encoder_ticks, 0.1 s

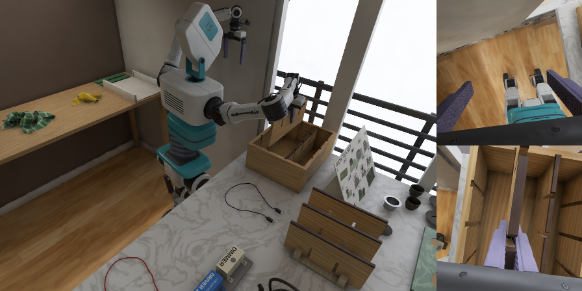R joints 6 117 8 117 115 -73 19, 404 -380 246, 29 5 -96, 17 -99 0, 10. L joints 149 12 -121 65 147 -105 44, 429 96 434, 0 0 -100, 0 -100 0, 128. Torso joints 398. Base. Camera -735 -1066 982, 55 60 -59, 75 -66 4
2115,3381,2134,3383,3354,1218,2261,10,3745,2184,673,2789,3717,859,2551,128,398,0,0,2048

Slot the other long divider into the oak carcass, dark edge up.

2110,3375,2124,3394,3337,1230,2269,0,3746,2184,673,2791,3717,859,2552,128,399,0,0,2048
